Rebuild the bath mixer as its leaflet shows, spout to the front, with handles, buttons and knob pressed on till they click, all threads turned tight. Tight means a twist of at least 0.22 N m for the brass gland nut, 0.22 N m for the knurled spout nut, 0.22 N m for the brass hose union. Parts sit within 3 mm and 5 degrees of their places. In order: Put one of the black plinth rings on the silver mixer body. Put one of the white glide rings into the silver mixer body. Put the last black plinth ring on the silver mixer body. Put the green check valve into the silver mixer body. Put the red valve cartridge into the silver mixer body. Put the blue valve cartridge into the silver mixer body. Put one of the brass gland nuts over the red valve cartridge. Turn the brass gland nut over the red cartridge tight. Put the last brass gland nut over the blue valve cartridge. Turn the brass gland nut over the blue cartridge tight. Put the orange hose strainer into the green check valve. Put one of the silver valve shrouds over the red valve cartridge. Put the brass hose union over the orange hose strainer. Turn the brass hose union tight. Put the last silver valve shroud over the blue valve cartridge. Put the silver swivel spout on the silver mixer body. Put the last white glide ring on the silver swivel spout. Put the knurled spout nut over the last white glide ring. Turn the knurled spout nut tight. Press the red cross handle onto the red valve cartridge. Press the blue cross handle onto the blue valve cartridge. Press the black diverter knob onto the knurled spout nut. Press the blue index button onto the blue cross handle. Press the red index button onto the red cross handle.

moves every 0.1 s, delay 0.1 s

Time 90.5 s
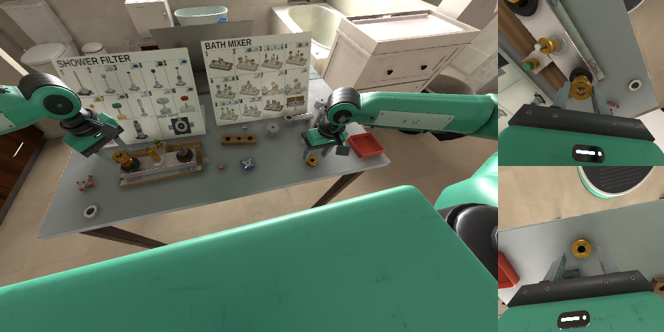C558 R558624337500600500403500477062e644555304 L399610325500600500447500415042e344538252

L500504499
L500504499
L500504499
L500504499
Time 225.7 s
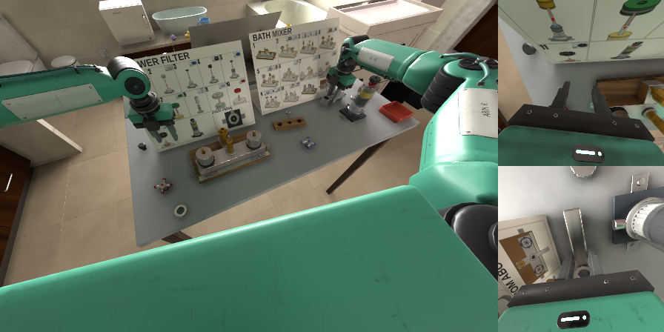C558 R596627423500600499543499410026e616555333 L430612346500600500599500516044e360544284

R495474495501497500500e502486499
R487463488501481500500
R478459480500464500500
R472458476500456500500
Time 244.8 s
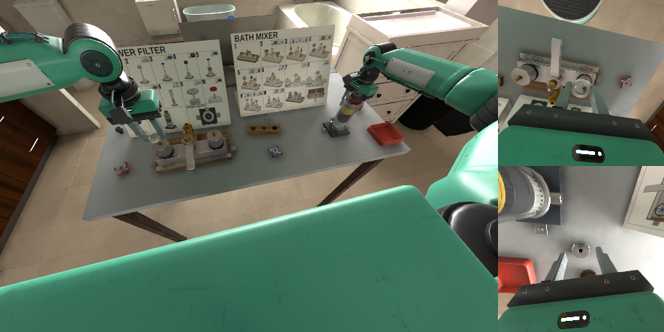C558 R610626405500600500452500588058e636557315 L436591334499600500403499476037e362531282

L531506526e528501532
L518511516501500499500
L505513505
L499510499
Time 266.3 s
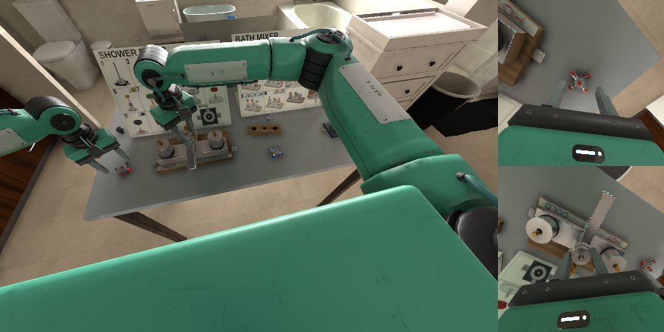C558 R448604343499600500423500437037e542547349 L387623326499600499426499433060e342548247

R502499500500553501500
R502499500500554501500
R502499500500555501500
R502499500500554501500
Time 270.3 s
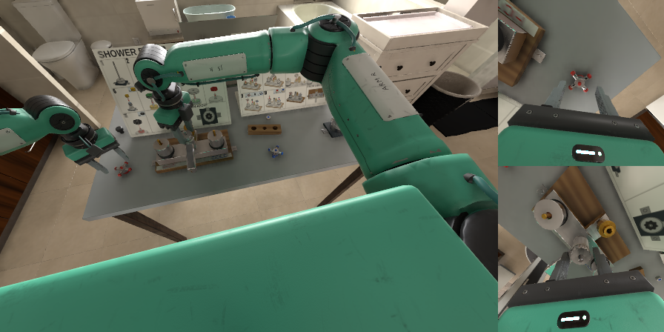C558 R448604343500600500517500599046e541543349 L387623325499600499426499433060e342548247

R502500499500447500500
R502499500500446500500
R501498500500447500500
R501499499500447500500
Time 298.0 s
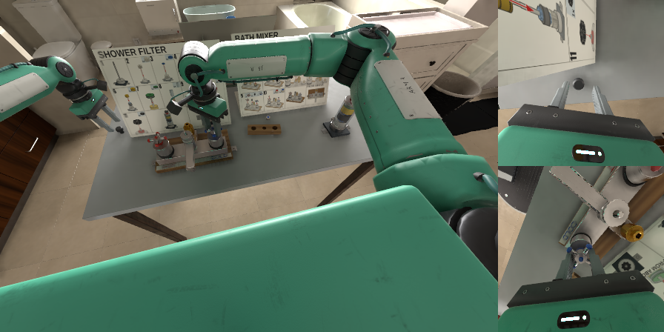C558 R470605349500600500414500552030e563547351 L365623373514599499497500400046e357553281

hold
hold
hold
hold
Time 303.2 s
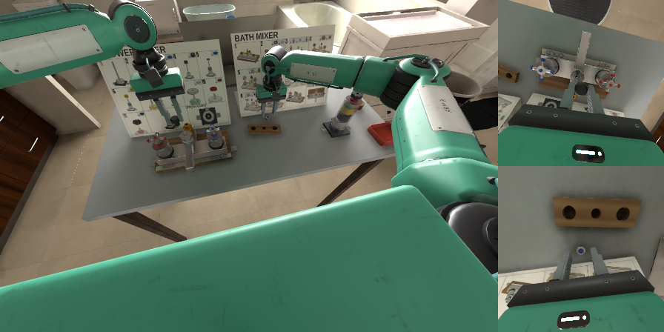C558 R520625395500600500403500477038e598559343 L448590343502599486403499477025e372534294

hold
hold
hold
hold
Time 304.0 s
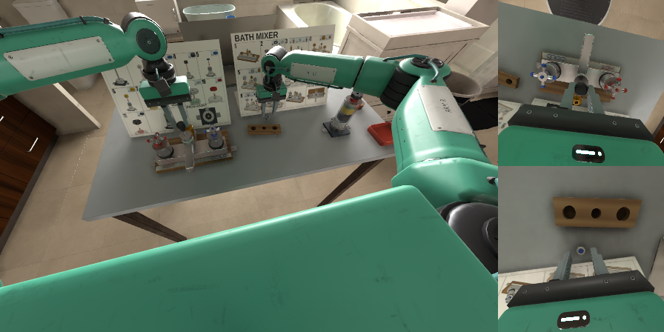C558 R520626395500600500403500477038e598559343 L448593343503599486403499476025e372536294

hold
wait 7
L500501499
L500503500
L500504500
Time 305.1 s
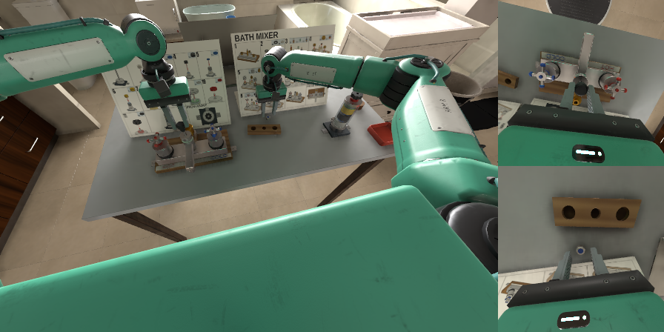C558 R520626395500600500403500477038e598559343 L448594343503599486403499476025e372536294

L500504499
L500505499
L500505499
L500504499500500499500
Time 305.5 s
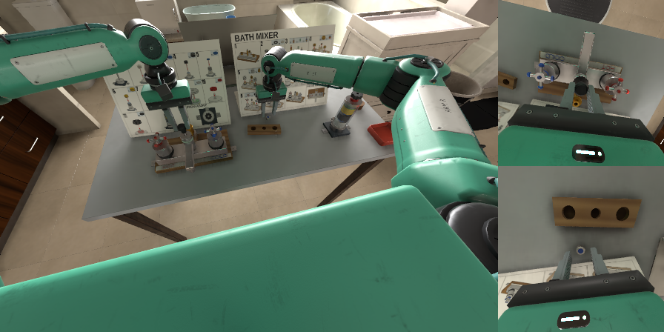C558 R520626395500600500403500477038e598559343 L448596343503599486403499477025e372537294

L500504499
L499505499
L499505499
L500505499
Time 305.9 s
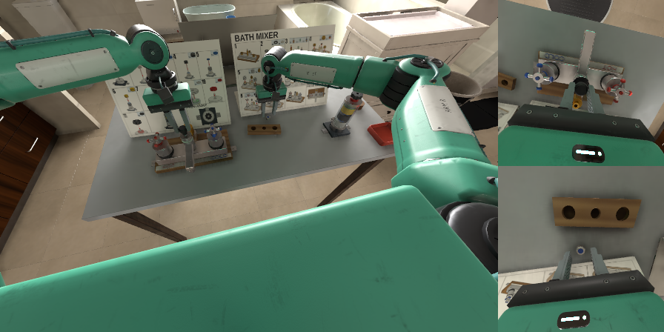C558 R520626395500600500403500477038e598559343 L448598343504599486403500477025e372539294

L500508499
L500509499
L500511499
L500500499
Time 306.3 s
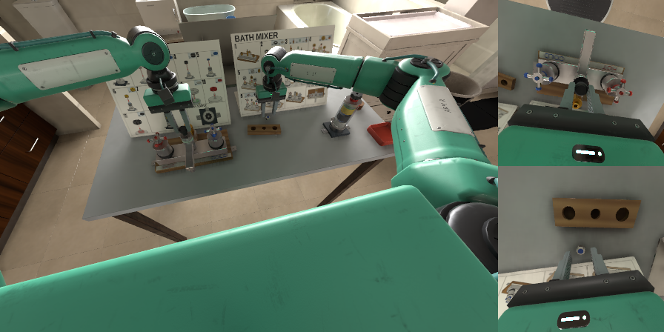C558 R520626395500600500403500477038e597559344 L448599344503599486403500476025e372539295

hold
hold
hold
hold
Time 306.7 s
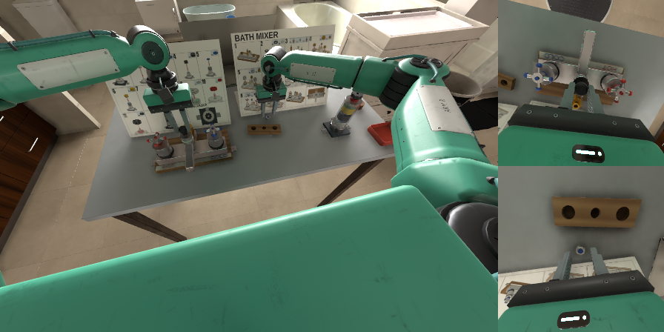C558 R520626395500600500403500477038e598559343 L448599343503599486403500476025e372539295

hold
R500505499
R501510499
R501512499
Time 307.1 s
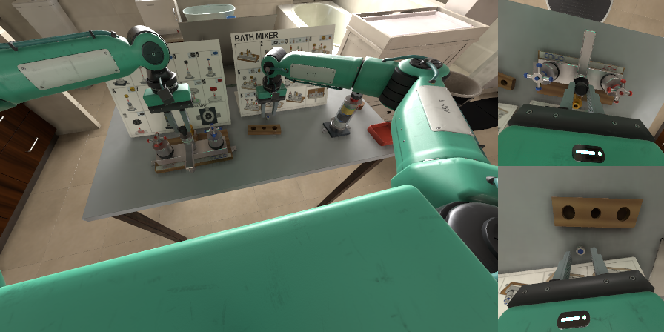C558 R520627395500600500403500477038e598560343 L448599343503599486403500476025e372539295

R501510499
hold
R500501499
hold
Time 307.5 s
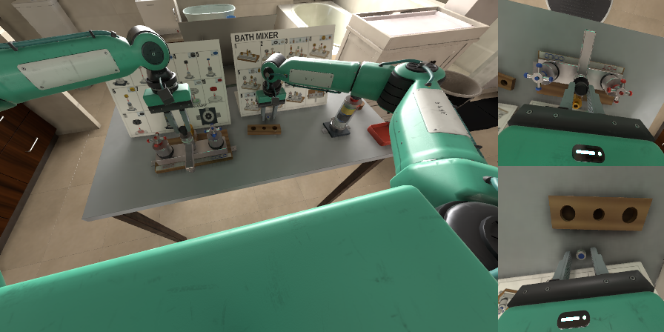C558 R520631395500600500403500477038e597562343 L448599343503599486403500476025e372539295

R500499499500500500462
hold
hold
hold
hold
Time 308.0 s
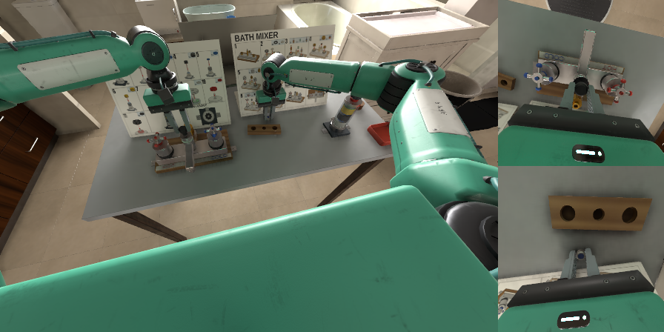C558 R520631395500600500403500477018e597562343 L448599343503599486403500476025e372539295

hold
hold
hold
L500500499500500500511
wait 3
R499493498 L500492498
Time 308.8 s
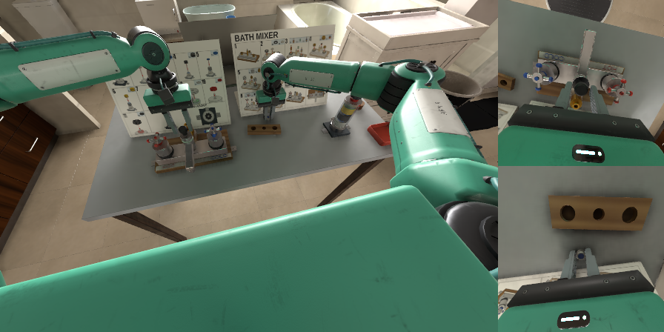C558 R520631395500600500403500477018e597562343 L448599343503599486403500476036e372539295

R498482497501500499500 L499480498
R491471491 L496469493502508500500
R481464481 L491464485504522500500
R472462474 L486464478505534499500e486488483
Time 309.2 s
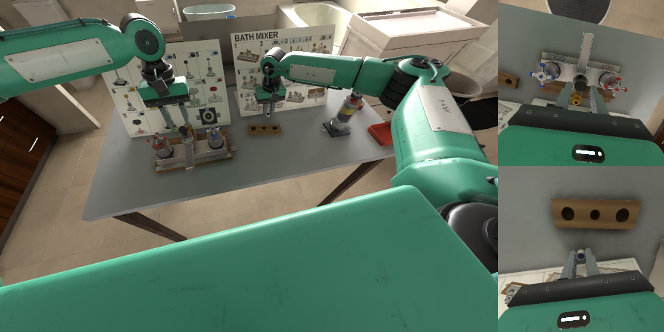C558 R519624393500600501403500477018e597559343 L447592342503599486402500480036e371536293

R468464471 L483467474505541499500e483491480
R467465471 L482469473506545499500e481493477
R468465471 L482471473506545499500e480496475
R468465470 L485475476505538499500
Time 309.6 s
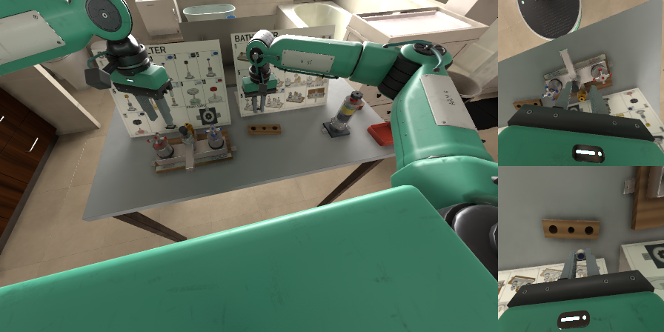C558 R507609382501600501403501477018e592552345 L441578333499600494407502536036e364532285

R467467469 L490482482503527499500
R466471469 L495490490502516500500
R464476467e472484505
R463483466 L500498499
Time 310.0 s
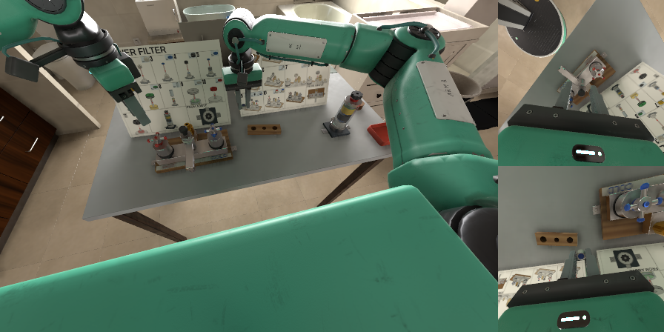C558 R493596370501600501403501477018e583546348 L436570326500600500430500572036e358532278

R461488464
R461496463
R463502465
R473508473
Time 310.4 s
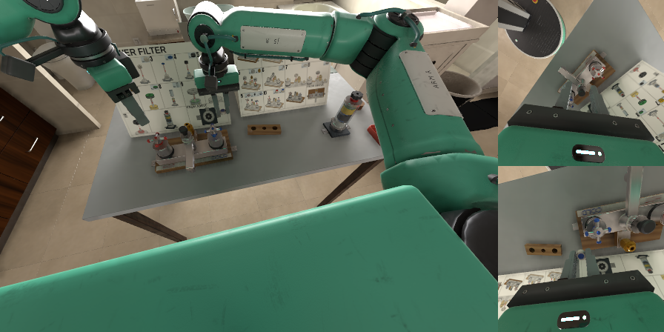C558 R477591355501600501403501477018e569541350 L436570326500600500431500572036e358531277

R487514486
R498513496
R501507499
hold
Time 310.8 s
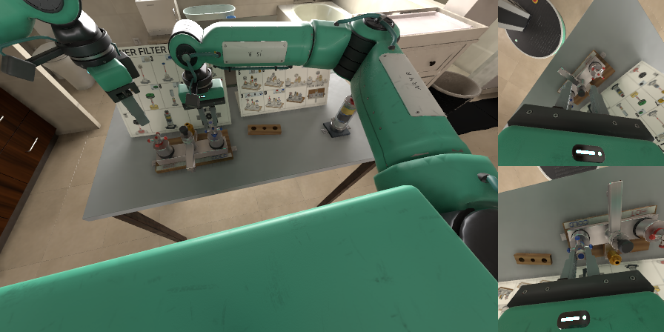C558 R469596348501600500403501477018e562544350 L436570326500600500431500572036e359531277

hold
hold
hold
R502499500 L502499499
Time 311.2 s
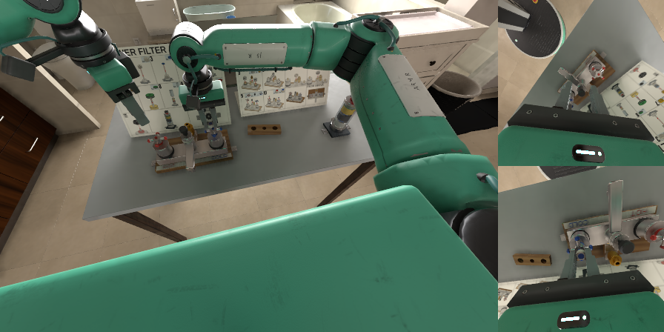C558 R469596348501600500403501477018e562544350 L436570326500600500431500572036e359531277

hold
R502499499 L502498499
hold
hold
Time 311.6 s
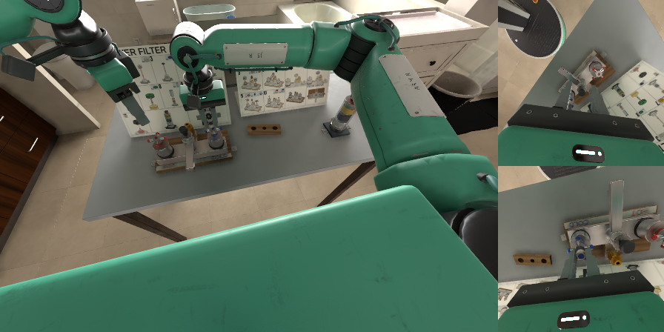C558 R469596348501600500403501477018e562544350 L436570326500600500431500572036e359531277

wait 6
R501500499
R502502499500500501500
R502504499
R502504499
R502504499
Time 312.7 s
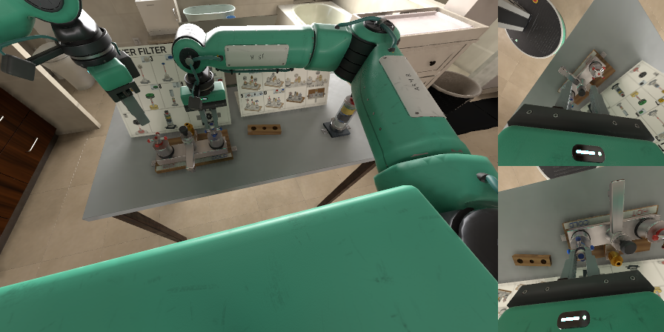C558 R470597348500600500403500477018e563545351 L436570326500600500431500572036e359531278

R501505499
R501505499
R501505499
R501506499
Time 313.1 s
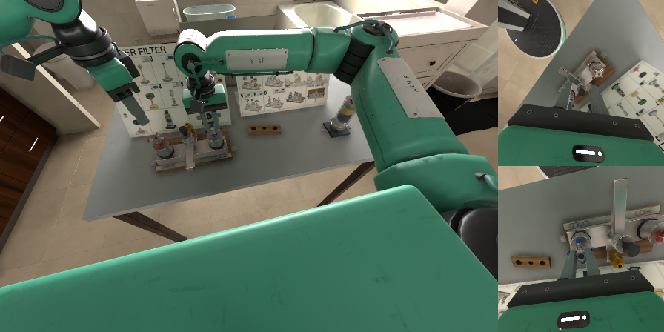C558 R470599348500600500403500477018e563546351 L436570326500600500431500572036e359531278

R501508499499500500500 L501500500
R501509499
R501511499
R500500500500500500500
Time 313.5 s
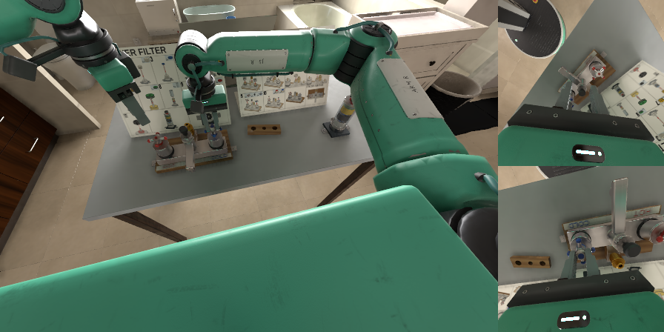C558 R469600348499600500403499477018e563546351 L436570326500600500431499572036e358531278

hold
hold
hold
hold
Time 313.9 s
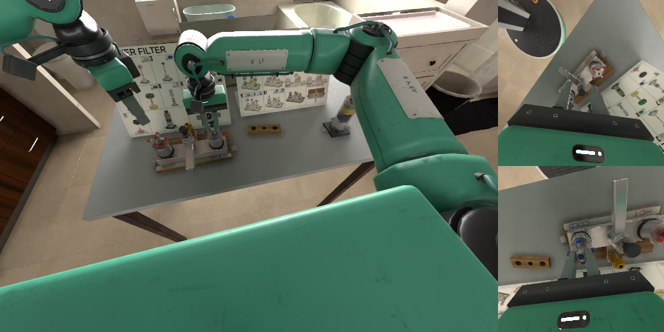C558 R470600348500600500403500477018e563546351 L436570326500600500431500572036e359531278

hold
R501498499500500500511
hold
hold
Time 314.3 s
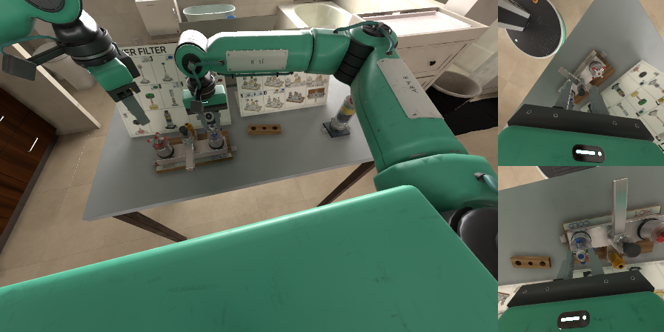C558 R470600348500600500403500477029e563546351 L436570326500600500431500572036e359531278

hold
R501498499
R501489500
R503478501500501500500
R515475508500509500500
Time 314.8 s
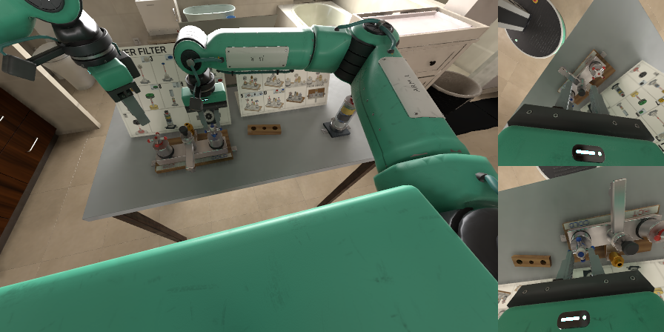C558 R470597348500600500403500477029e563545350 L436570326500600500431500572036e359531277

R528481517500519500500
R534503521500527500500
R531525519500531500500
R522531513500525500500
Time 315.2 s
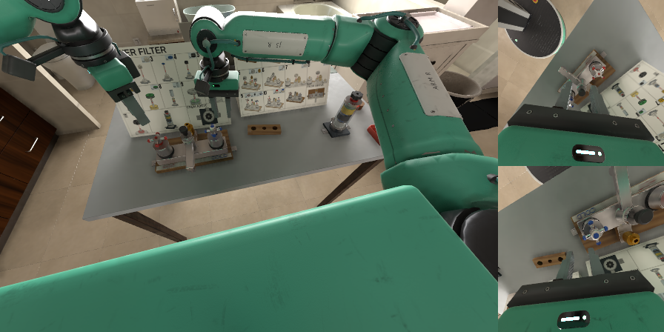C558 R482596356500600499401500513029e575545349 L436570326500600500431500572036e358531278

R512522508501516500500
R506511502501508500500
hold
R500499499500500500500
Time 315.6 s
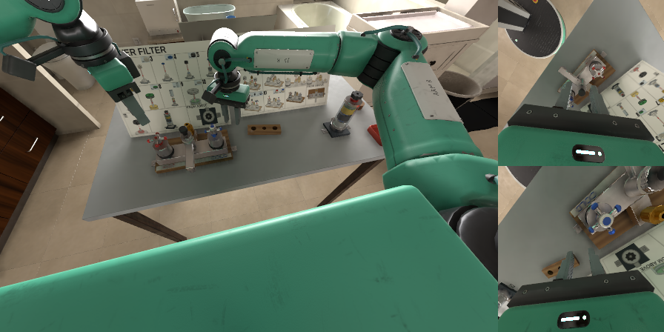C558 R485602358499600500404499528029e578548349 L436570326500600500431500572036e359531278

hold
hold
R501499499 B499496502
B499490507
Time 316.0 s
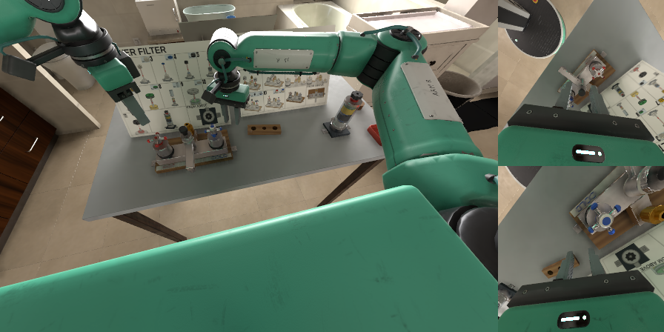C558 R485602358500600500404500528029e578548349 L436570326500600500431500572036e359531278

B498481512
B496473517
B495465522
B495458527
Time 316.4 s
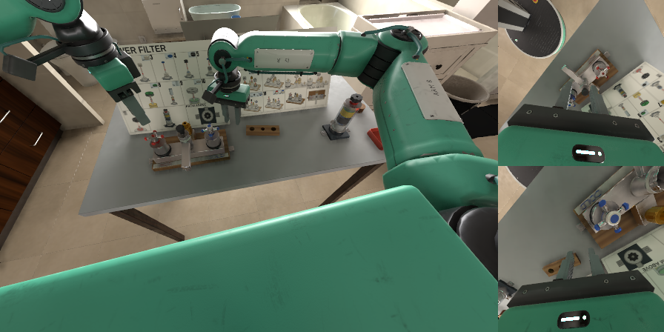C558 R485602358500600500404500528029e579548349 L437570326500600500431500572036e359531278

B494451531
B493445534
B493440538
B493435541
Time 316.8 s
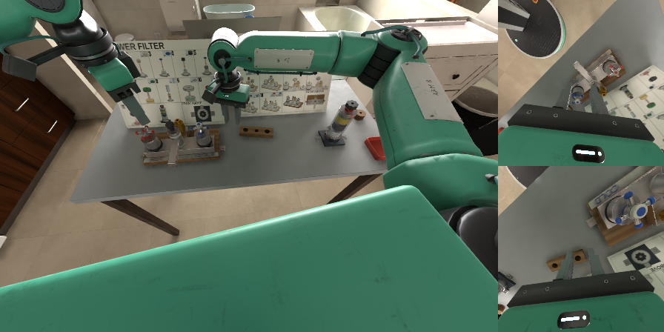C558 R485602359500600500404500528029e579548349 L437570326500600500431500572036e359531278

B492432543
B492429544
B492427546
B492429545
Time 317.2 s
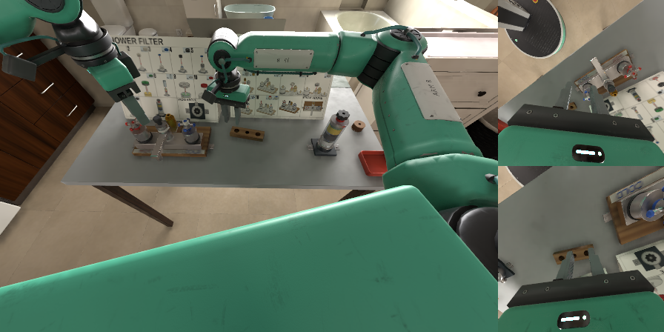C558 R485602359500600500404500528029e577548348 L436570326500600500431500572036e356531280

B492429545
B492430544
B492432543
B493437540
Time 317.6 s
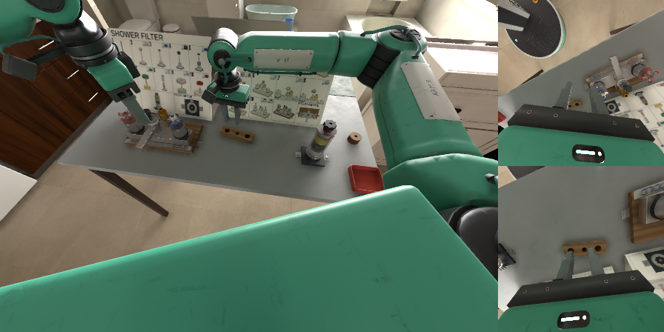C558 R485602359500600500404500528029e578548349 L436570326500600500431500572036e358531278

B494441538
B494445535
B494452530
B494459526
